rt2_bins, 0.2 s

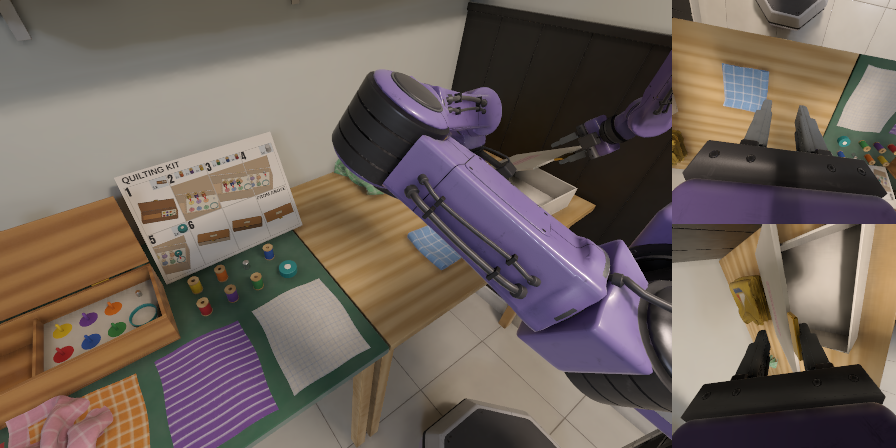R 459 -442 223, 66 -2 -75, -75 3 -66, 42. L 438 39 255, 0 0 -100, 0 100 0, 34. Base. Camera 84 541 717, 64 -38 -67, -53 -85 -2

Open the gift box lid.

0 142 127 144 129 132 128 140 128 128 128 128 128 128 163 128 128 128
